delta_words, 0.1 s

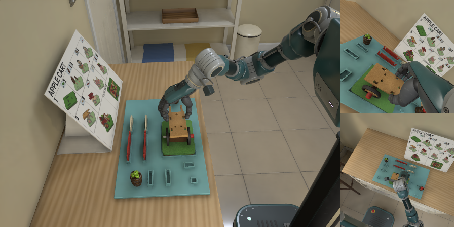R 6 650 704, 0 100 -1, -100 0 -7, 54, tips 14 11 124, 21 79 125, 4 80 125, -12 78 121, -27 76 109. Base. Camera 750, -2 67 74, 100 2 0

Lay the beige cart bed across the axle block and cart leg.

R right 2 down 1 near 3 cw 1 close 15t500513499i500494499m500496499r500498501l500500500
